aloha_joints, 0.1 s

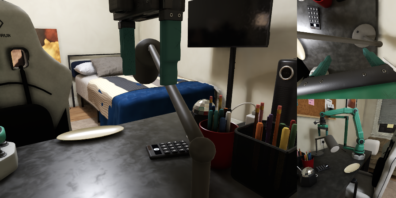R joints 51 14 90 75 -51, 283 -348 264, 0 0 -100, 0 -100 0, 99. Camera 133 -602 300, 50 83 -25, 85 -52 -2
[0.889, 0.250, 1.577, 1.315, -0.885, 0.90]

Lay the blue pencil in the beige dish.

[0.829, 0.308, 1.411, 1.442, -0.802, 0.68]
